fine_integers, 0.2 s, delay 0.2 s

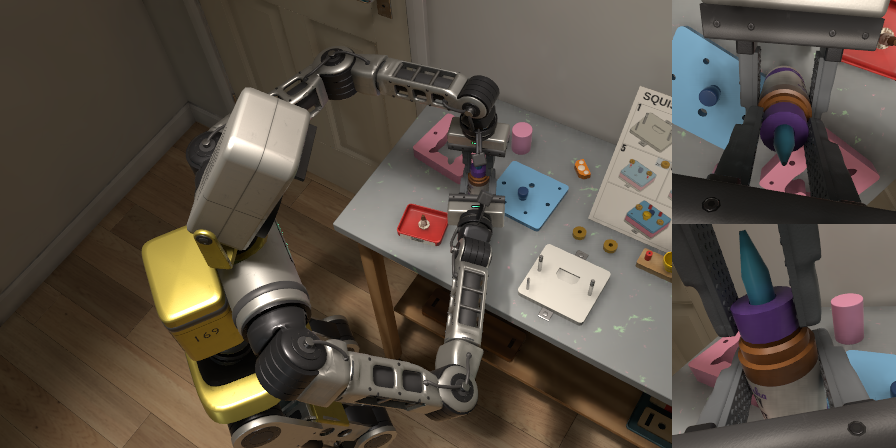R 542 116 105, 50 86 -10, 86 -50 1, 43. L 534 102 152, 0 0 -100, -78 63 -1, 32. Base. Camera 100 -748 1409, 8 56 -82, 92 -35 -15
54181,11563,10548,-16761,-9707,-15263,4312,53383,10231,15239,-13482,28351,-80,3203,0,0,0

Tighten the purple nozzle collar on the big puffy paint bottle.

54117,11617,10679,-16758,-9706,-15182,3171,53316,10295,15305,-11350,29305,-44,2109,-8,-5,2
